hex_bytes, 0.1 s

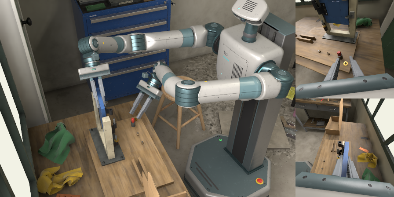R -212 998 1099, 20 75 -63, -96 1 -28, 16. L -77 1216 1265, -51 68 -52, -72 0 70, 39. Base. Camera 1274, -1 66 75, 100 1 0

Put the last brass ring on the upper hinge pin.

800800800800800800FFE7D780282B800800800B11800800800
